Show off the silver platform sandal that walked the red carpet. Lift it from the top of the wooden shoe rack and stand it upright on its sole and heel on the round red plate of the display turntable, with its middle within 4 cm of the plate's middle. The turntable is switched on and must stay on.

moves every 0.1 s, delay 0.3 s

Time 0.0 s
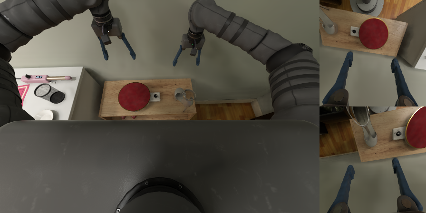C569 R540626368500600500400500497124e607568318 L451606359500600500400500496124e382550313

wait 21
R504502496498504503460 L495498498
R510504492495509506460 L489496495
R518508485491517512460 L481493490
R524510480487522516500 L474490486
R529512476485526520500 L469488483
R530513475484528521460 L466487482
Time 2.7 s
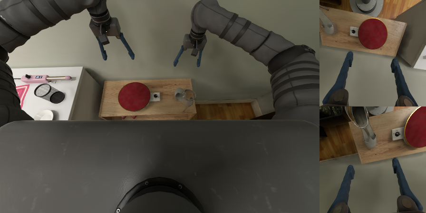C569 R542628366494600496400494506124e611569315 L448604358500600500400500496124e379550311

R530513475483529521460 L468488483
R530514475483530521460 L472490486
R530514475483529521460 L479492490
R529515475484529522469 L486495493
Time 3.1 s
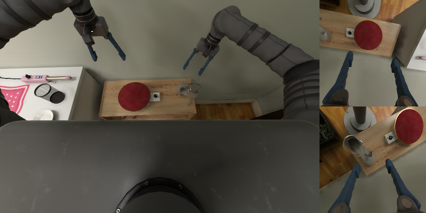C569 R552632357468593484411476539083e625573302 L437600352500600501400500496124e371547302

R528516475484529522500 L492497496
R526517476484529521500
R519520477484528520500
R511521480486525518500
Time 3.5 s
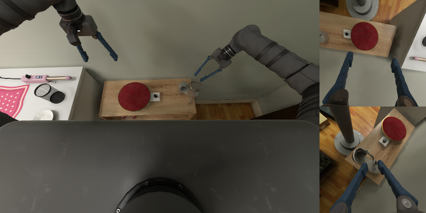C569 R562637349440578484438467571032e637575285 L431598349500600500400500496124e367546297

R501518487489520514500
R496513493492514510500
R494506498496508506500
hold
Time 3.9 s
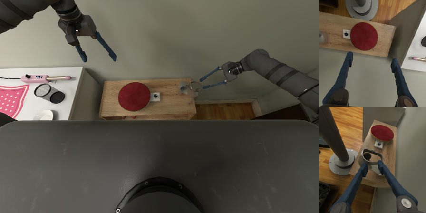C569 R567644342421561493470471591032e642577271 L431598349500600500400500496124e367546297

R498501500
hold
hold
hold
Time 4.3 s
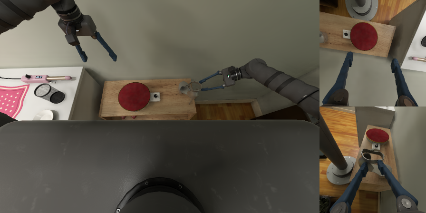C569 R565645341418556497478473594032e643578269 L431598349500600500400500496124e367546297

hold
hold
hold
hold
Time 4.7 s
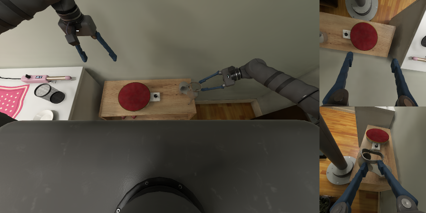C569 R565645341418557497478473594032e642578269 L431598349500600500400500496124e367546297

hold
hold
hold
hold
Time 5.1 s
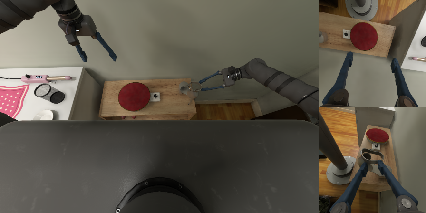C569 R565645341418557497478473594032e642578269 L431598349500600500400500496124e367546297

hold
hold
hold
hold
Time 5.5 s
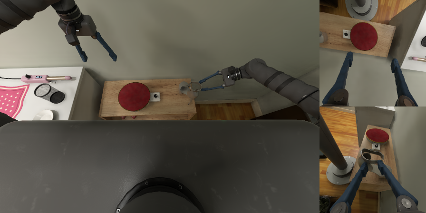C569 R565645341418557497478473594032e642578269 L431598349500600500400500496124e367546297

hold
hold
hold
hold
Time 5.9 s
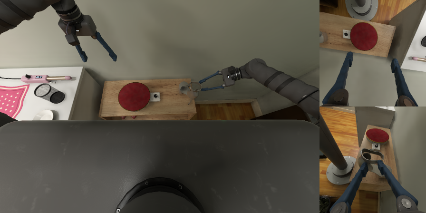C569 R565645341418557497478473594032e642578269 L431598349500600500400500496124e367546297

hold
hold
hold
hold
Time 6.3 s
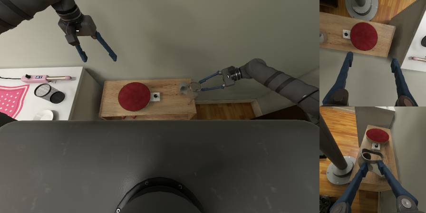C569 R565645341418557497478473594032e642578269 L431598349500600500400500496124e367546297

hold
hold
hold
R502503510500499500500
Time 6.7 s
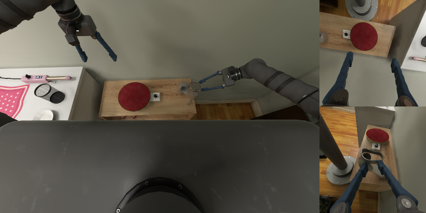C569 R565645341418557497478473594032e642578269 L431598349500600500400500496124e367546297

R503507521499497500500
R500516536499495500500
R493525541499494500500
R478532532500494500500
